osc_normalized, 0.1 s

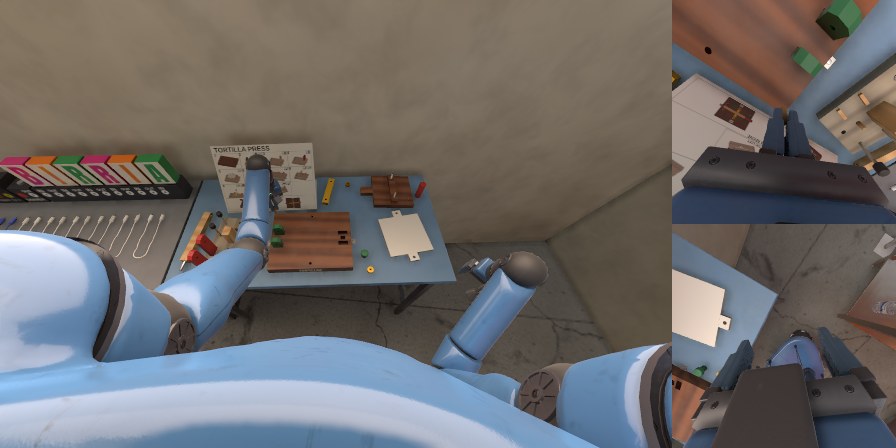R 381 -381 200, 21 -11 -97, -64 -77 -5, 94. L 611 353 126, 0 1 -100, -60 80 1, 9. Base. Camera 99 11 870, 53 8 -84, 16 -99 0

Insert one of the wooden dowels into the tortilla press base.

[0.000, 0.000, 0.000, 0.000, 0.000, 0.000, -1.00, 0.039, -0.137, -0.007, -0.006, 0.000, 0.020, 1.00, 0.000, 0.000, 0.000]
